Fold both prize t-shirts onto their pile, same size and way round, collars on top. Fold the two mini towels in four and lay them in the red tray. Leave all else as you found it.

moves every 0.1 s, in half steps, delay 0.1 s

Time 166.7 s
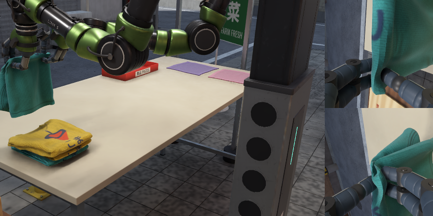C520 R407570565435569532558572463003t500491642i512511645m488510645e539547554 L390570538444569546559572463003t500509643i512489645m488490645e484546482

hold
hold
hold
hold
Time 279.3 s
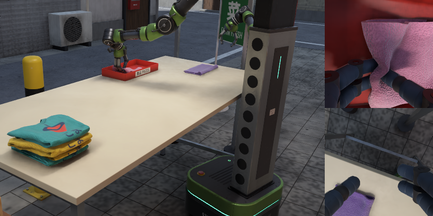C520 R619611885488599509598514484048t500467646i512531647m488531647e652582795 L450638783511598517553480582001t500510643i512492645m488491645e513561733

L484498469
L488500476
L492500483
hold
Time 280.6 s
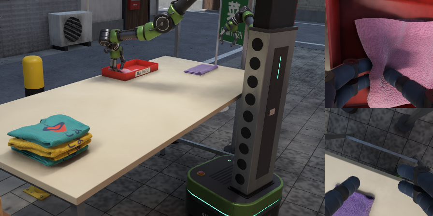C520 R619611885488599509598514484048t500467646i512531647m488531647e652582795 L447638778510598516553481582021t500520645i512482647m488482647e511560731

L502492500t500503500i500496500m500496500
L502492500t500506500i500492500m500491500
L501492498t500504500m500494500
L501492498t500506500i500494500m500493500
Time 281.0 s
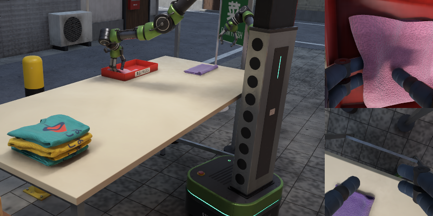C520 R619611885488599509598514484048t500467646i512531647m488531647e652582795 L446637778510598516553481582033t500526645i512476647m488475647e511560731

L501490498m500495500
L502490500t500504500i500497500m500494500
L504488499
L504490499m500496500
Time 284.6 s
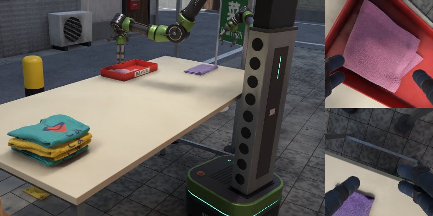C520 R619611885488599509598514484048t500467646i512531647m488531647e652582795 L450622784503600504500496600088t500553646i512448647m488448647e528571731

L500536510492468502500t500504500i500496500m500496500
L502536508492468502500t500507500i500493500m500492500
L501536506492472502500t500504500i500496500m500496500
L501534506492474502500t500505500i500495500m500495500
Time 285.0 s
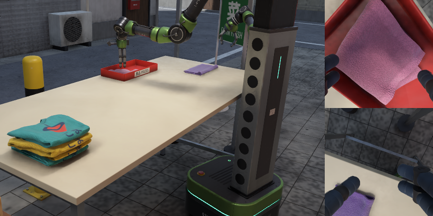C520 R619611885488599509598514484048t500467646i512531647m488531647e652582795 L450629785502600499479501598103t500561646i512441647m488440647e531572732

L501532506494476501500
L501530504496482501500
L500528502498488500500
L500524502498494500500
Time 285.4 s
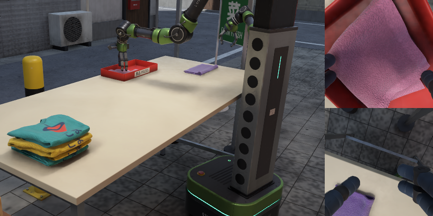C520 R619611885488599509598514484048t500467646i512531647m488531647e652582795 L450634786502600496469504595108t500563646i512438647m488438647e532573733

L500518500
L502514500
L502508500
L502504500
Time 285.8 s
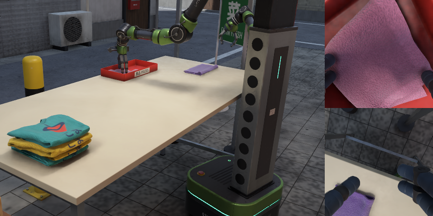C520 R619611885488599509598514484048t500467646i512531647m488531647e652582795 L450637787502600496467505594108t500564646i512438647m488438647e532572733

hold
hold
L501500498
L501504496
L501508494
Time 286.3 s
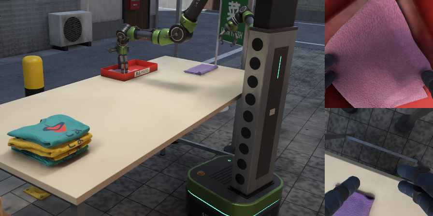C520 R619611885488599509598514484048t500467646i512531647m488531647e652582795 L450638787502600496467505594109t500564646i512438647m488438647e532572734

L501508494
L501506496
L501504498
L501504498
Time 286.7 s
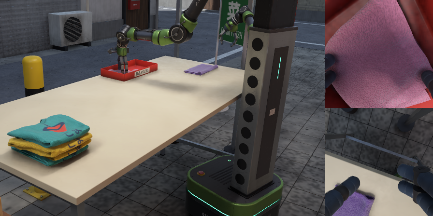C520 R619611885488599509598514484048t500467646i512531647m488531647e652582795 L450639786502600496467505594109t500564646i512438647m488438647e532572733

hold
hold
L501502498
Li500500499m500500499
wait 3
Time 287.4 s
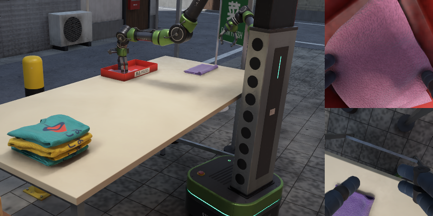C520 R619611885487599509598514484048t500467646i512531647m488531647e652582795 L450640786502600495467505594109t500564646i512438646m488438646e531572733

hold
L502502500
Lt500499500m500500501
hold
Li500500501
hold
L501502498
Lt500502499i500499500m500499500
L504502501500504500500i500498500m500498500
L505500503500506500500t500504500i500496500m500496500
L505502505502510500500t500504500
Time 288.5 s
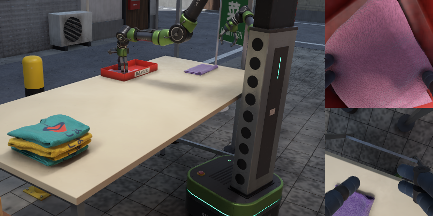C520 R619611885487599509598514484048t500467646i512531647m488531647e652582795 L450640786502600495468505595112t500565645i512436647m488436647e531572734

L505502505502510501500t500506500i500495500m500495500
L505502505502510501500
L505500505500508502500t500504500i500495500m500495500
L505500505500508500500t500501501i500497500
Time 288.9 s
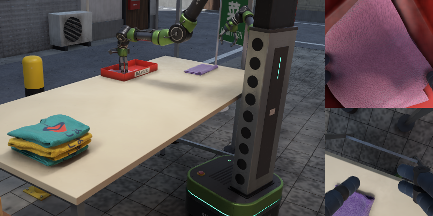C520 R619611885487599509598514484048t500467646i512531647m488531647e652582795 L451640787501600495473505596123t500571645i512431647m488431647e531572734

L505502505500508500500t500501501i500496500m500496500
L505502505502508500500i500498500m500497500
L505502503502506500500
Lt500499500
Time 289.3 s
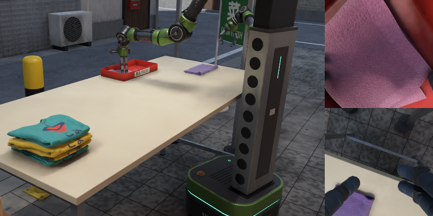C520 R619611885488599509598514484048t500467646i512531647m488531647e652582795 L451640788501600495478505597126t500572646i512426646m488426646e531572734

Lt500495502i500505502m500505502
Lt500490503i500509503m500509503
Lt500488503i500512504m500511503
hold
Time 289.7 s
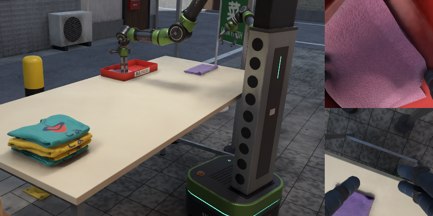C520 R619611885487599509598514484048t500467646i512531647m488531647e652582795 L451640788501600495479505598120t500566648i512429647m488429647e531572734

Li500507502
Lt500500499i500504501m500504501
Lt500504499i500501500m500502500
Lt500506498i500500499m500501499
hold
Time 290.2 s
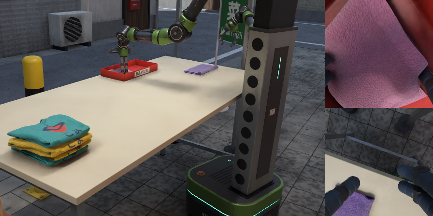C520 R619611885487599509598514484048t500467646i512531647m488531647e652582795 L451640788501600495479506598114t500563648i512432648m488432648e530572735

Lt500504499i500500499m500501500
Lt500502499
L501498498500500500500t500502499m500501500
L500496498
L500494500502500501500
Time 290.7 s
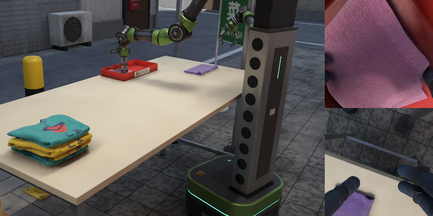C520 R619611885487599509598514484048t500467646i512531647m488531647e652582795 L452640788502600494479506598118t500567646i512431647m488432647e530572735

L500490500
L501486498
L501480498
L501476498t500503499i500499500m500499500
